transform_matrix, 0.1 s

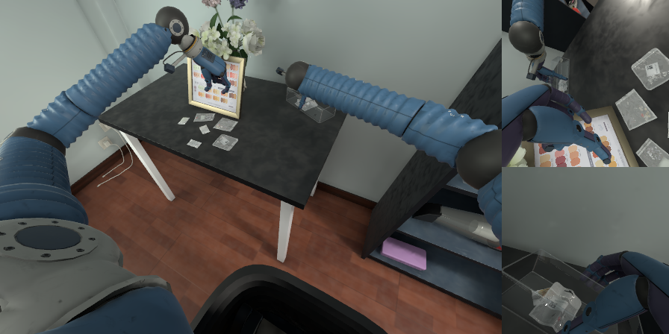R 899 249 44, 34 15 -93, 85 -46 24, 85, tips 14 -10 144, 23 90 142, 6 90 143, -11 90 137. L 671 544 143, 25 29 -92, -36 91 19, 28, tips 16 -11 144, 15 -72 142, 6 -35 78, -9 -31 70. Camera 132 48 530, 54 37 -76, 50 -86 -7
right matrix: 0.395 0.852 0.343 0.899 0.874 -0.464 0.146 0.249 0.283 0.242 -0.928 0.044; gripper: 0.085; thumb: 0.014 -0.010 0.144; index: 0.023 0.090 0.142; middle: 0.006 0.090 0.143; ring: -0.011 0.090 0.137
left matrix: -0.898 -0.358 0.255 0.671 -0.282 0.914 0.293 0.544 -0.338 0.191 -0.922 0.143; gripper: 0.028; thumb: 0.016 -0.011 0.144; index: 0.015 -0.072 0.142; middle: 0.006 -0.035 0.078; ring: -0.009 -0.031 0.070

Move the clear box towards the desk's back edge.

right matrix: 0.395 0.852 0.343 0.899 0.874 -0.464 0.146 0.249 0.283 0.242 -0.928 0.045; gripper: 0.072; thumb: 0.014 -0.007 0.145; index: 0.023 0.087 0.142; middle: 0.006 0.088 0.143; ring: -0.011 0.089 0.137
left matrix: -0.898 -0.358 0.255 0.671 -0.282 0.914 0.292 0.544 -0.337 0.191 -0.922 0.143; thumb: 0.015 -0.011 0.144; middle: 0.006 -0.035 0.079; ring: -0.009 -0.032 0.070
